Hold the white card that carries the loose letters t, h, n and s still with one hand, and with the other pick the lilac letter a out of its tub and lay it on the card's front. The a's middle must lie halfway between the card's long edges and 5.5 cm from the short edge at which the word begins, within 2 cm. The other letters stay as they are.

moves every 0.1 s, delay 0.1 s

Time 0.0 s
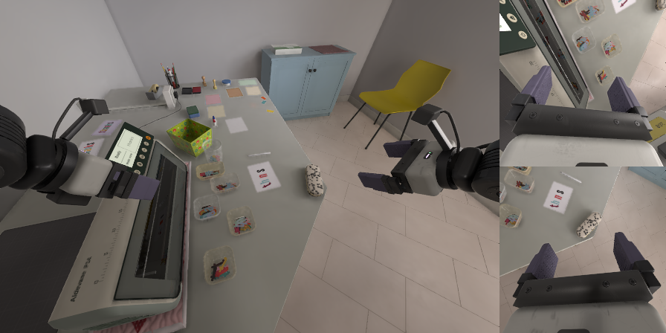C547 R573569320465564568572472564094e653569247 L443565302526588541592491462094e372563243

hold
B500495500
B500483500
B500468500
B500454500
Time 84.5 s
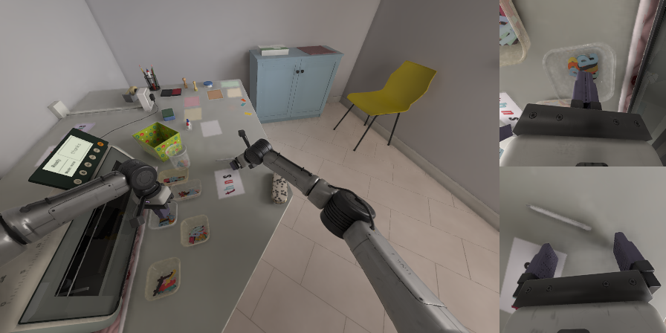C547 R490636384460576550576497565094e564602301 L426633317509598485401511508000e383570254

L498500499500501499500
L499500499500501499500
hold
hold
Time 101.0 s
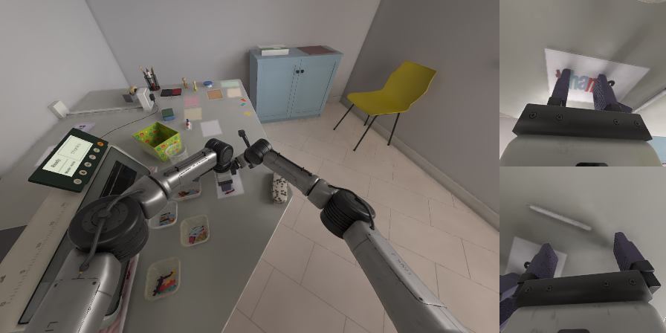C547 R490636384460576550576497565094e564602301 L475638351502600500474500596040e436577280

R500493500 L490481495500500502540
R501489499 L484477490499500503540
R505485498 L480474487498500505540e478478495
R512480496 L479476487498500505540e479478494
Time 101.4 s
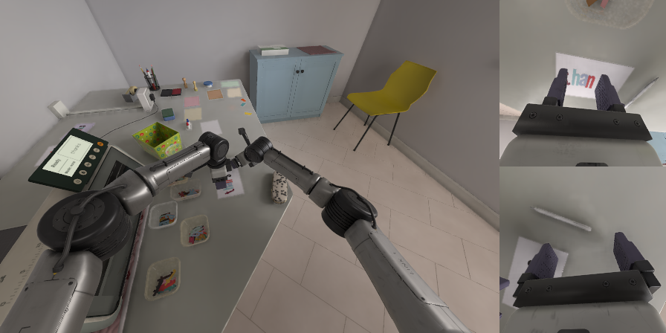C547 R490633384460576551576497565094e565601301 L470629348498600500474500596053e430572280

R519476494 L482479489499500504537e482480494
R521476493 L487485491499500503500e487488496
R519476493 L493490494499500502500
R513483496 L497496498
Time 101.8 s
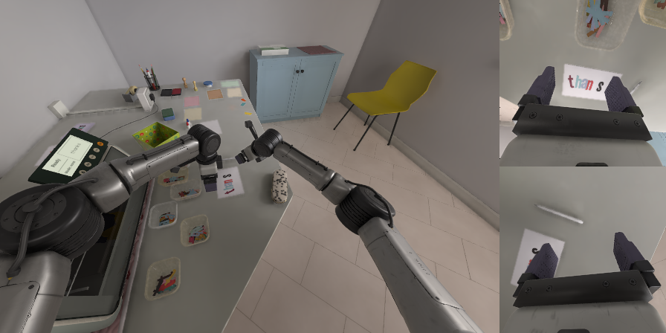C547 R499621381460576551576497565094e576597302 L463620343492600498474500596093e422563277

R508491498
R503496499 L499500500
R501499499
hold
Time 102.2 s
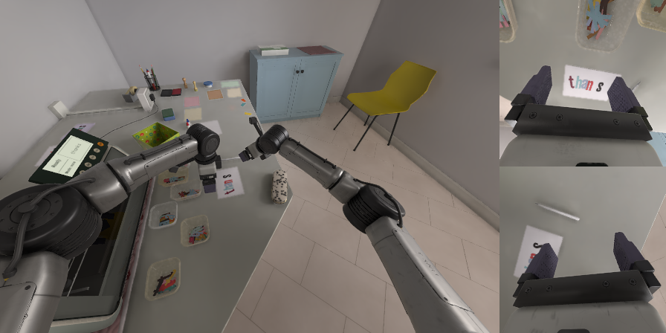C547 R501619381460576551576497565094e578597302 L462620343492600498474500596094e421563277

R500500500
hold
hold
hold
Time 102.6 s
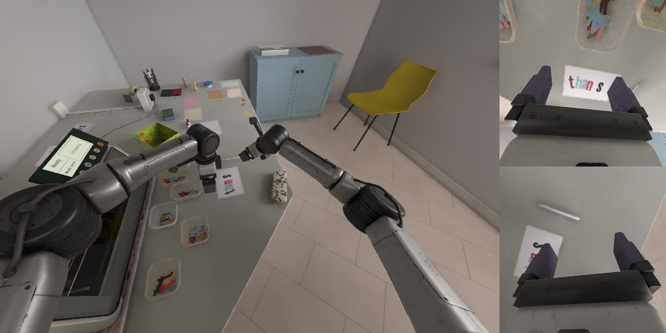C547 R501619380460576551576497565094e579597302 L462620343492600498474500596094e421563277

hold
hold
hold
hold
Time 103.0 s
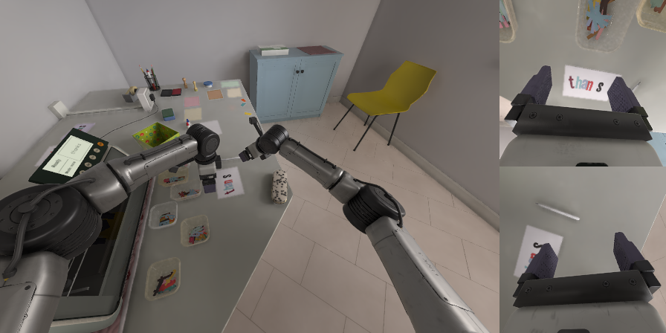C547 R501619380460576550576497565094e579597302 L462620343492600498474500596094e421563277

done
